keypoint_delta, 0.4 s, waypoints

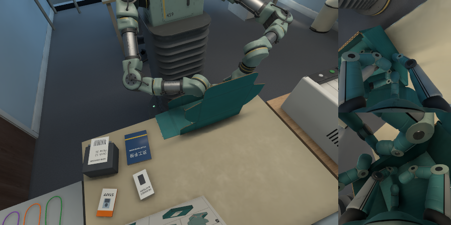R 248 674 555, 70 68 22, -43 65 -63, 9, tips 0 0 146, 16 9 108, -16 10 109. L 273 646 562, -15 99 -4, 94 15 31, 9, tips 0 1 148, 16 -8 110, -17 -9 110. Base. Camera 704, -6 81 58, 100 7 0

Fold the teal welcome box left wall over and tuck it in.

R494498511503493508495506496t500485506i500500500m500500500 L497505514504501500496499498t500490495i498502499m500499499 B500500500
